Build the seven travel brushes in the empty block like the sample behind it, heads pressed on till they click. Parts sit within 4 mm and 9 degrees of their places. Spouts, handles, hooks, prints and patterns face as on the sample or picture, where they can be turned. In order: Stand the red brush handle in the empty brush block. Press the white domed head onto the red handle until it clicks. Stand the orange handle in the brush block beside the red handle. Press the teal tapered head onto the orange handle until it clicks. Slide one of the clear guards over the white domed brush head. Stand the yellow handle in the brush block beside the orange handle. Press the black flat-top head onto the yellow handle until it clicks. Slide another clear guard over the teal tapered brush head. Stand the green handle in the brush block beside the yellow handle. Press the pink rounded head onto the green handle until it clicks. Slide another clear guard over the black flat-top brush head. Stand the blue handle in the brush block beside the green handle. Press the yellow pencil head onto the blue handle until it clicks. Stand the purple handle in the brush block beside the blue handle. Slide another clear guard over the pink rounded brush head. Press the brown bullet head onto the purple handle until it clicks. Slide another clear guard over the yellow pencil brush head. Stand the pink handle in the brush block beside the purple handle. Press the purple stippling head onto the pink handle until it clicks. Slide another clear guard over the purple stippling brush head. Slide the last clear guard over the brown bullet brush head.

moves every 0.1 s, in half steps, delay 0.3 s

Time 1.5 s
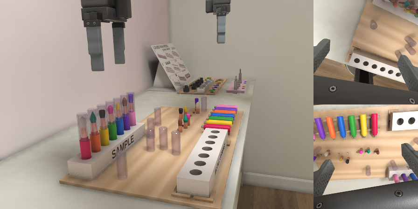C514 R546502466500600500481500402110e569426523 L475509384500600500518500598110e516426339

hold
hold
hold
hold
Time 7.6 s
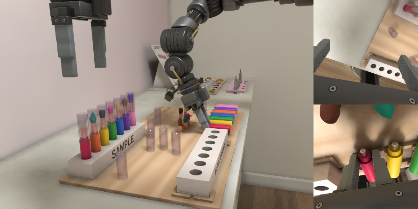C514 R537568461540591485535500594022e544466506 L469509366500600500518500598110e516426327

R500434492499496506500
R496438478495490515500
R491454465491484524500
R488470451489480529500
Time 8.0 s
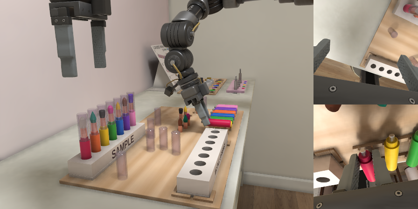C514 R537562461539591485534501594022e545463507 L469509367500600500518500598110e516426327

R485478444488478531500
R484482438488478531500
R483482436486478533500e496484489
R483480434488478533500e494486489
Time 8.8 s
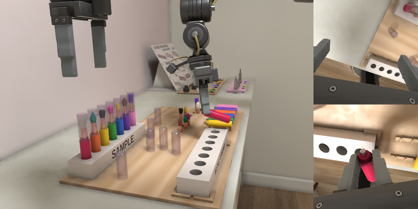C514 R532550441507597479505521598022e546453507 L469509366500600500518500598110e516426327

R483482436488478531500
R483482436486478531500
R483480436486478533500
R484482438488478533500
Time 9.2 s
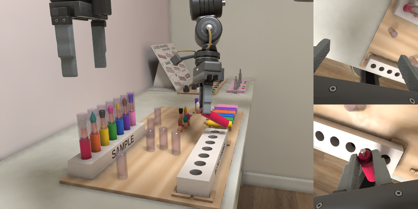C514 R529546429490595471485527595022e544453504 L469509366500600500518500598110e516426327

R483484436488478533500
R483490436488478533500e489532484
R485496436488478533500e491540485
R485498436488476533500e492548491
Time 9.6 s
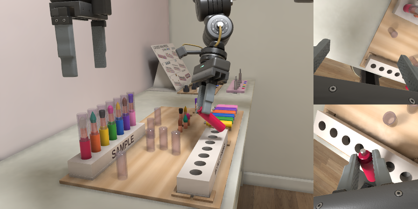C514 R525543416475588461465529589022e542456501 L469509367500600500518500598110e516426327

R485498436486476533500e499558496
R484496438486478533500e504566499
R484500438486478533500
R483498436488478533500
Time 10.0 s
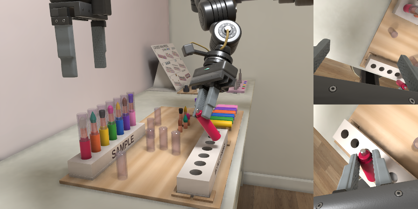C514 R522542404464578449445526580022e540463498 L469508366500600500518500598110e516426327

R484500438488478533500
R484498438488478531500
R485498438486478531500
R486498442486478533500
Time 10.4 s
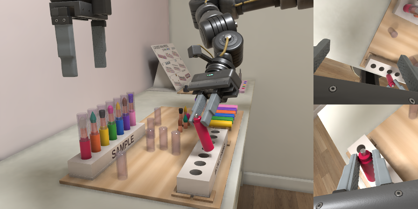C514 R519542391456565438429518568022e541476497 L469509367500600500518500598110e516426327

R490500449488478531500
R491498467491484524500
R495498483493490516500
R499500494496496509500
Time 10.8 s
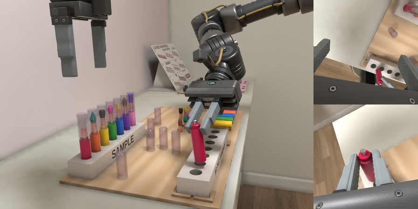C514 R516542380454550427418506556022e543490495 L469509366500600500518500598110e516426327

hold
hold
hold
R500502498
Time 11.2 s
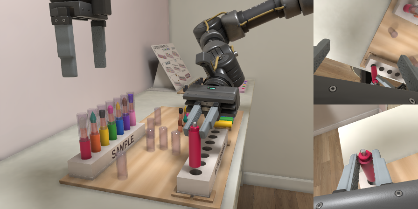C514 R515541376454542422414500551022e545496494 L469509366500600500518500598110e516426327

R502506498
R502516498e497502495
R502524500e501510494
R500534500e505518495
R500538500e511528496
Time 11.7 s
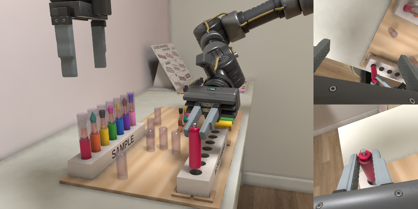C514 R515542376454542422414500551022e546497494 L469509366500600500518500598110e516426327

R500540500e509526494
R502532500e509524494
R502522500502500500500e505514497
R502512500502500500520
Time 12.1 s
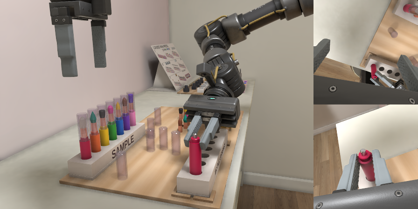C514 R515548376454542422414500551022e546500493 L469509366500600500518500598110e516426327

hold
R500502500
hold
hold
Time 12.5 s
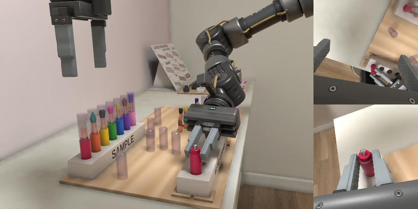C514 R515553376454543422414500551022e548504492 L469509366500600500518500598110e516426327

hold
R500498500500500498500
R501488506501502496500
R501476516502504491500
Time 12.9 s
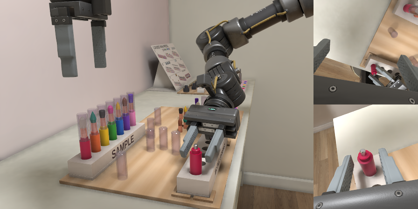C514 R515553376454543422414500551042e548504492 L469509366500600500518500598110e516426327

R504464542507512482500
R507460568509518474486
R510472592512522467500
R513494606513522465500e504418558
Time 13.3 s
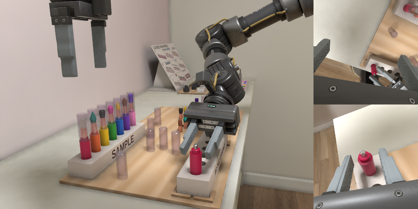C514 R515551377454545423415502552042e547501493 L469509366500600500518500598110e516426327

R515506613513522465500e512424559
R515510615513522465500e517428556
R515512615513522463500e521430553
R515512617513524463500e524430548
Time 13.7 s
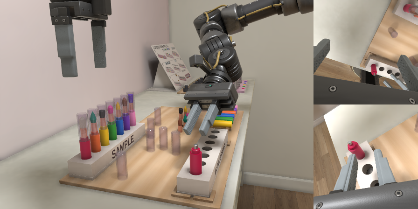C514 R517546393455558432424514563028e546488503 L469509366500600500518500598110e516426327

R515512615513524465500
R515512615515522464500
R515512615515522462500 L502500500
R513512616513522463500
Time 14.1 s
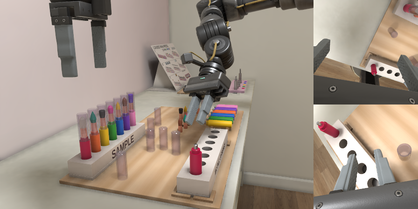C514 R520548415461573444438525575028e551474514 L469509367500600500518500598110e516426327

R515512617513524465500e534458538
R515510615513522465500e533462532
R515510613513522465500e530464529
R516510613513522463500 L500500500
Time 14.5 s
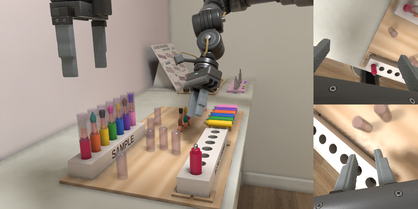C514 R522550437472585456457530585028e557465523 L469509366500600500518500598110e516426327

R515510613513522465500
R515510613513522465500
R515510613513522465500
R516510613513522465500
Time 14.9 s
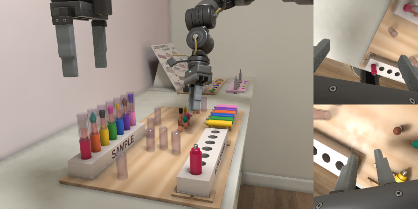C514 R525552459488593466478530593028e564458529 L469508366500600500518500598110e516426327

R516508613513522465500e500486498
R515508613515522464500e490490492
R512508612515522464500e484506489
R514510611513522465500e478518484
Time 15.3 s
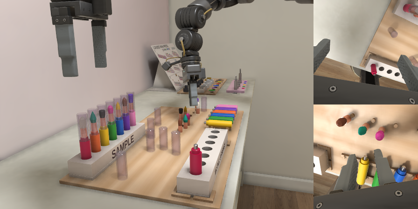C514 R528554481506597475499526597028e567456532 L469509367500600500518500598110e516426327

R516510609513522465500
R515512603513522465500
R512510581512520469500e447518451
R507510556511514475500
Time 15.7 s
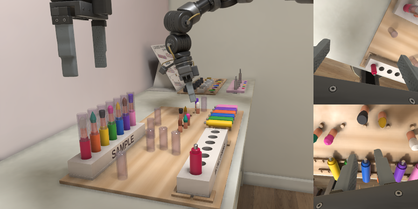C514 R531555503525595480519515597028e565457530 L469508366500600500518500598110e516426327

R504508528507508486500
R502508510
hold
hold
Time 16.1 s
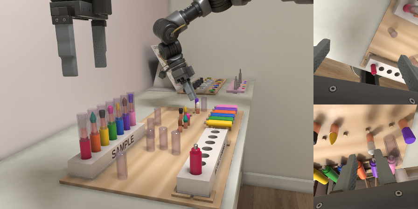C514 R534557519542589482534503594028e556460522 L469508367500600500518500598110e516426327

hold
R498500500
hold
hold
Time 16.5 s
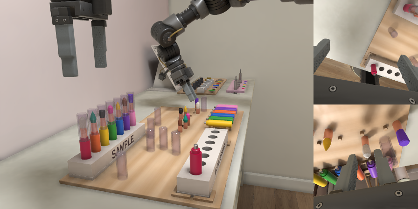C514 R534558521544588483535501594028e555462520 L469508367500600500518500598110e516426327

hold
R504510499
R507520496
R513542495
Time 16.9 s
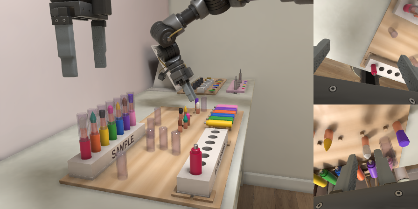C514 R534558521544588483535500594028e554462520 L469509367500600500518500598110e516426327

R517556495
R517552495
R511534496
R505516497500500500500
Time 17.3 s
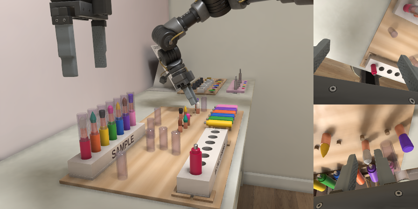C514 R535563520544588483535500594028e555464520 L469509366500600500518500598110e516426327

hold
hold
R500498500500500500472
hold
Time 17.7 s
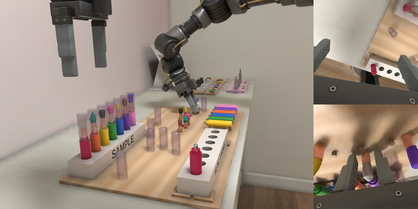C514 R537570519544588483535500594028e556469521 L469508367500600500518500598110e516426327

hold
hold
hold
hold
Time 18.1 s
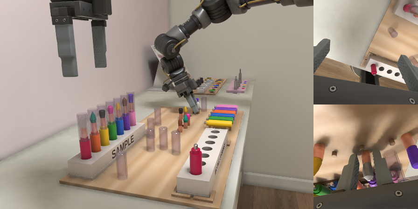C514 R537570519544588483535500594016e555469521 L469509367500600500518500598110e516426327

hold
R500494500
R500484498
R499458494
R497432484500504500500
R495410462500508500500
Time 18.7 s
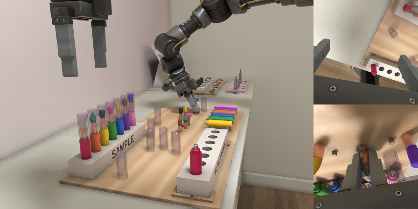C514 R537569519544588483535500594013e556469521 L469509367500600500518500598110e516426327

R491404436500512500500
R489410414500512498500e506432501
R486424401500514498500e498442490
R484448391500514498500e491466485
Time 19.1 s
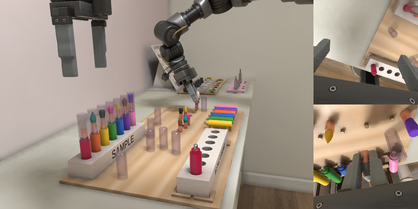C514 R536556515543589482538500593013e558461523 L469509367500600500518500598110e516426327

R484470387500516498500e487490484
R483490385498516498500e480506480
R483498385498516500500
R483500385498516500500
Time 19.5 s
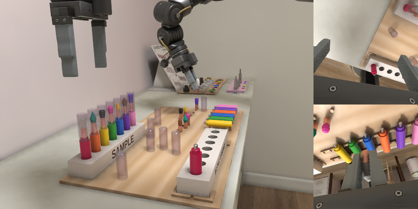C514 R534542495542588479546499589013e558450523 L469509366500600500518500598110e516426327

R483500383500516500500
R483500383500516500500
R481500384500516500500
R481500384498516500500
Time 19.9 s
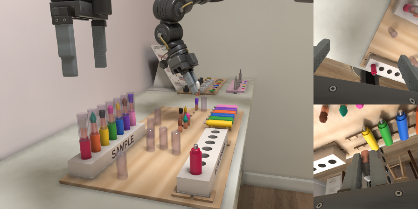C514 R530542473539588474555500583013e554452518 L469508367500600500518500598110e516426327

R483500385498516500500
R483500385498516500500e467514445
R484500387500516500500
R483498385500514502500
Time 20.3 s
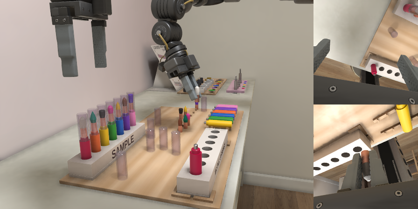C514 R527542451537588470564500577013e547457510 L469509367500600500518500598110e516426327

R483500383500516502500
R483500385500516500500
R484500387498516500500
R484500387498514500500
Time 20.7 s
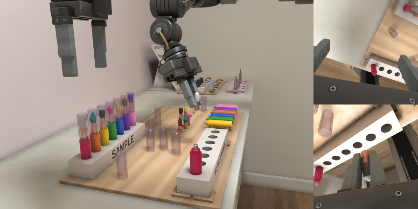C514 R524542429533588467571500570013e540460498 L469509367500600500518500598110e516426327

R483500385498516502500
R483500383500516500500
R483500385500516500500
R483498395500514500500
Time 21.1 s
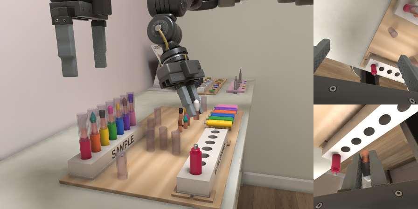C514 R520542406530588463578500563013e535464483 L469509367500600500518500598110e516426327

R485498407500514502500
R491498433500512502500e497500444
R496500458498510502500e498498472
R497500484e498498492
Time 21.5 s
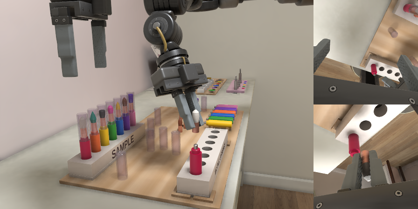C514 R517542385526588461584499554013e532466465 L469509366500600500518500598110e516426327

R499500496e498502498
hold
hold
hold
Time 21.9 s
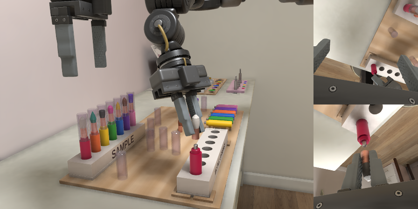C514 R516542377523588459587500549013e532466458 L469508366500600500518500598110e516426327

R500500500500500498500
R500504500
R500512502
R502518502
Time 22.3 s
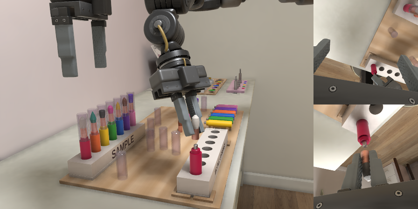C514 R516542377523588459587501550013e532467458 L469509366500600500518500598110e516426327

R500522500
R500524500
R500526500
R500534502
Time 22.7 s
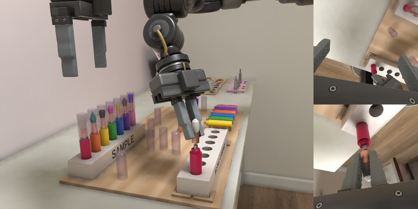C514 R516544377524588459587500549013e532468457 L469509367500600500518500598110e516426327

R500536502
R501536504
R500532502
hold
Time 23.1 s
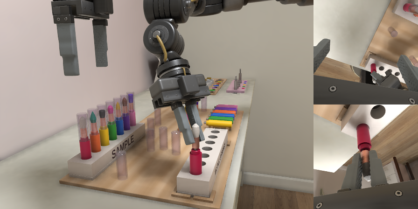C514 R516546377524587457587501550013e532470457 L470508367500600500518500598110e516426327

R500518502
R500508502
R500498502
R498490502
R498488502
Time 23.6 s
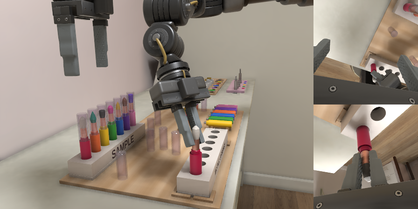C514 R516547377524587457587501550013e532471457 L470508367500600500518500598110e516426327

hold
hold
hold
hold
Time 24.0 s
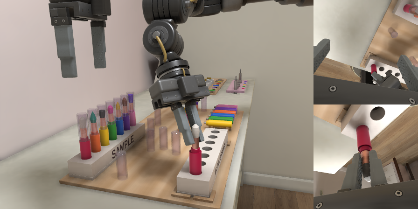C514 R516546377524588458587500550013e532470457 L469509366500600500518500598110e516426327

hold
R500506500
R500512500500500502515
R500512500
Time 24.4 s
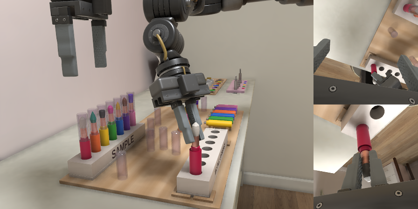C514 R516546377524588458587500550013e532469457 L469508366500600500518500598110e516426327

R500506502500500500500
hold
R500498500
R500488500
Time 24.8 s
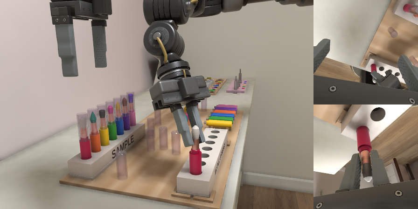C514 R516547377523588458587500550024e532471457 L469508367500600500518500598110e516426327

R500476500
R500452502
R503436505500498500500
R509442523500494500500
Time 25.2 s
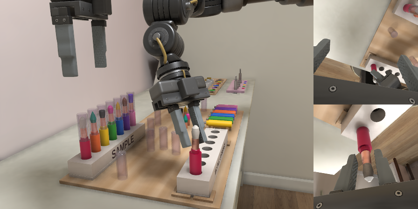C514 R516547377524588458587500550028e532470457 L469509367500600500518500598110e516426327

R515464544500490500505
R523484573500486502500
R527494593502484502500e506484580
R532500608502482500500e512484589
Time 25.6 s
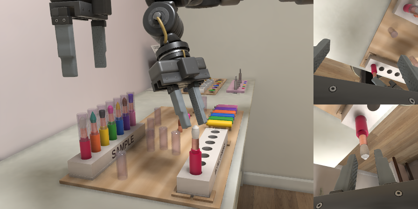C514 R516537379524588459586500551028e532464460 L469509366500600500518500598110e516426327

R532500610502482500500
R534500609500482500500
R534502607500484500500
R534500609502484500500
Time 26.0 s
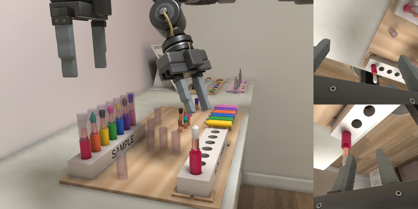C514 R521535395527589462581501559033e533461474 L469509367500600500518500598110e516426327

R532500610502484500500
R532500610502482500500
R532500610502482502500e539476574
R534498607502482502500
